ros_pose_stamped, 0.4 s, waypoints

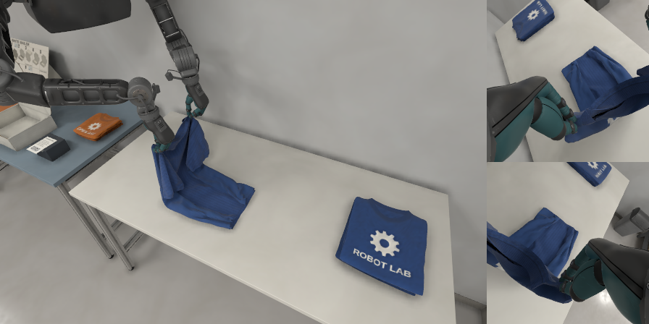R 470 -39 1120, -44 -16 -88, 83 32 -47, 0, tips 17 41 123, 22 51 126, 3 46 125, -12 46 122. L 403 149 1135, -43 -17 -89, -83 -31 46, 0, tips 16 -37 125, 22 -49 125, 4 -47 125, -13 -47 122. Base. Camera 1226 -329 1745, -53 49 -69, 68 73 0
right_pose: {position: {x: 0.4695, y: -0.0395, z: 1.1199}, orientation: {x: -0.550, y: -0.799, z: 0.197, w: 0.138}}
right_gripper: {position: 0.0000}
right_thumb: {thumb_x: 0.0167, thumb_y: 0.0413, thumb_z: 0.1231}
right_index: {index_x: 0.0217, index_y: 0.0511, index_z: 0.1259}
right_middle: {middle_x: 0.0034, middle_y: 0.0457, middle_z: 0.1247}
right_ring: {ring_x: -0.0123, ring_y: 0.0465, ring_z: 0.1219}
left_pose: {position: {x: 0.4030, y: 0.1486, z: 1.1346}, orientation: {x: 0.800, y: -0.552, z: -0.133, w: 0.196}}
left_gripper: {position: 0.0000}
left_thumb: {thumb_x: 0.0163, thumb_y: -0.0367, thumb_z: 0.1247}
left_index: {index_x: 0.0218, index_y: -0.0490, index_z: 0.1253}
left_middle: {middle_x: 0.0038, middle_y: -0.0475, middle_z: 0.1252}
left_ring: {ring_x: -0.0127, ring_y: -0.0468, ring_z: 0.1219}
base: {forward: 0.0000, left: 0.0000, turn_left: 0.000}

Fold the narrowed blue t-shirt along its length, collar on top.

right_pose: {position: {x: 0.4686, y: -0.0387, z: 1.1195}, orientation: {x: -0.552, y: -0.799, z: 0.196, w: 0.136}}
right_thumb: {thumb_x: 0.0204, thumb_y: 0.0738, thumb_z: 0.1050}
right_index: {index_x: 0.0182, index_y: 0.0259, index_z: 0.1128}
right_middle: {middle_x: 0.0052, middle_y: 0.0353, middle_z: 0.1183}
right_ring: {ring_x: -0.0123, ring_y: 0.0466, ring_z: 0.1219}
left_pose: {position: {x: 0.4022, y: 0.1492, z: 1.1343}, orientation: {x: 0.796, y: -0.556, z: -0.137, w: 0.197}}
left_thumb: {thumb_x: 0.0198, thumb_y: -0.0750, thumb_z: 0.1044}
left_index: {index_x: 0.0175, index_y: -0.0254, index_z: 0.1133}
left_middle: {middle_x: 0.0052, middle_y: -0.0365, middle_z: 0.1189}
left_ring: {ring_x: -0.0127, ring_y: -0.0473, ring_z: 0.1219}
